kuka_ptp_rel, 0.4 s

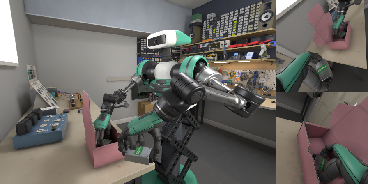R joints 53 21 -57 95 36 -67 20, 538 32 23, 2 1 -100, 80 60 3, 60, tips 15 9 125, 24 84 126, 6 84 126, -10 41 61, -22 40 55. L joints 53 60 -31 85 93 -75 -42, 556 337 138, 3 -3 -100, -61 79 -4, 72, tips 15 -4 124, 24 -92 125, 6 -92 125, -10 -42 56, -22 -42 51. Torso joints 232. Base. Camera 773 605 371, -61 -78 -17, -79 61 -1

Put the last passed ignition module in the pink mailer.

R: PTP_REL {A1 4.96, A2 0.29, A3 2.74, A4 4.47, A5 3.97, A6 -7.60, A7 1.76}
R: GRIP(59.4)
R: SET_thumb({thumb_x 0.0, thumb_y 1.8, thumb_z 0.0})
R: SET_ring({ring_x 0.0, ring_y -0.6, ring_z 1.8})
R: SET_little({little_x 0.0, little_y 1.0, little_z 1.3})
L: PTP_REL {A1 -0.25, A2 -2.26, A3 -3.67, A4 9.48, A5 -5.14, A6 4.03, A7 11.00}
L: GRIP(57.6)
